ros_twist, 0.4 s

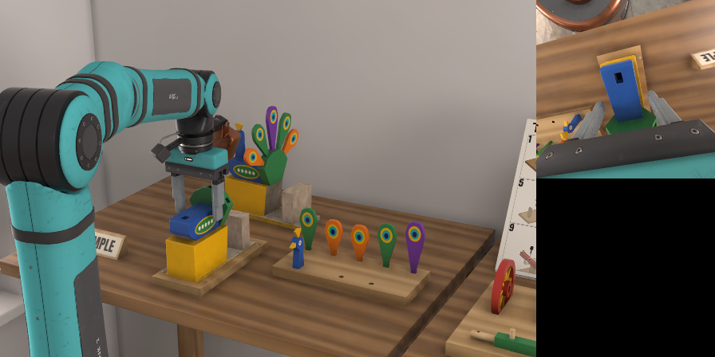R 568 47 131, 0 0 -100, 19 98 0, 74. Base. Camera -848 -605 745, 89 32 -34, 34 -94 -1

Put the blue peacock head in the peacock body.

twist: {linear: {x: -0.036, y: -0.162, z: 0.059}, angular: {x: 0.00, y: 0.00, z: 0.00}}
gripper: {position: 0.074}
cmd_vel: {linear: {x: 0.000, y: 0.000}, angular: {z: 0.000}}
